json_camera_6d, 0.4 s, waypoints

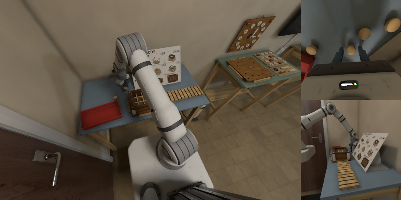R -212 -102 933, 0 56 83, 50 -71 49, 46. Base. Camera 738, 0 -56 -83
{"arm": {"position": [-0.212, -0.102, 0.933], "rotation": [-0.865, -0.414, 0.284, 0.502, -0.714, 0.488], "gripper": 0.046}, "base": [0.000, 0.000, 0.000]}

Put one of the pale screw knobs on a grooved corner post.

{"arm": {"position": [-0.212, -0.101, 0.934], "rotation": [-0.864, -0.412, 0.289, 0.503, -0.716, 0.484], "gripper": 0.006}, "base": [0.000, 0.000, 0.000]}
